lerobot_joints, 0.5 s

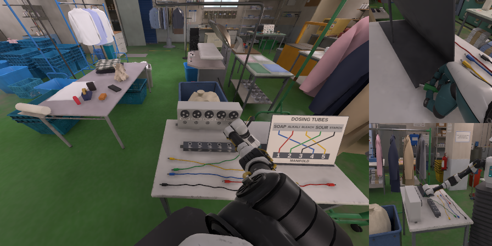R joints 14 46 45 9 -94 163, 205 -739 831, 2 -45 -89, -100 1 -3, 1, tips 18 34 106, 19 57 107, 6 44 67, -10 40 60, -21 40 54. Torso joints 408. Base. Head -36 42. Camera 63 -56 1517, 60 -43 -68, -59 -81 0
{"j1.pos": 14.0, "j2.pos": 45.8, "j3.pos": 44.9, "j4.pos": 9.3, "j5.pos": -93.6, "j6.pos": 163.1, "grip.pos": 1, "thumb_x.pos": 17.6, "thumb_y.pos": 34.2, "thumb_z.pos": 106.3, "index_x.pos": 18.8, "index_y.pos": 57.4, "index_z.pos": 106.9, "middle_x.pos": 6.2, "middle_y.pos": 43.9, "middle_z.pos": 67.0, "ring_x.pos": -9.7, "ring_y.pos": 40.1, "ring_z.pos": 59.9, "little_x.pos": -20.8, "little_y.pos": 39.8, "little_z.pos": 54.3, "t1.pos": 408.4, "forward.pos": 0.0, "left.pos": 0.0, "turn_left.pos": 0.0, "pan.pos": -35.9, "tilt.pos": 42.0}

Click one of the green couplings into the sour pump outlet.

{"j1.pos": 8.5, "j2.pos": 50.1, "j3.pos": 55.7, "j4.pos": 15.6, "j5.pos": -100.4, "j6.pos": 165.0, "grip.pos": 0, "thumb_x.pos": 19.0, "thumb_y.pos": 44.7, "thumb_z.pos": 99.9, "index_x.pos": 20.5, "index_y.pos": 47.4, "index_z.pos": 101.9, "middle_x.pos": 6.2, "middle_y.pos": 44.9, "middle_z.pos": 62.6, "ring_x.pos": -10.1, "ring_y.pos": 41.5, "ring_z.pos": 56.2, "little_x.pos": -21.0, "little_y.pos": 40.3, "little_z.pos": 51.6, "t1.pos": 408.4, "forward.pos": 0.1, "left.pos": 0.1, "turn_left.pos": 0.0, "pan.pos": -35.9, "tilt.pos": 42.0}
